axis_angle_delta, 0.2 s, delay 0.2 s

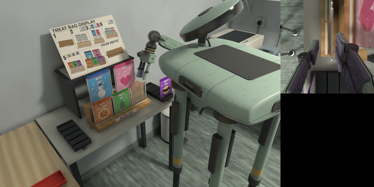R 583 70 225, -9 42 -90, 98 21 1, 30. Base. Camera -517 619 862, 77 -37 -53, -46 -88 -6

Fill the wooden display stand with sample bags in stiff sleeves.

position: 0.2 -10.1 -0.1; rotation: -0.87 0.41 0.26 0.5
base: 0.0 0.0 0.0
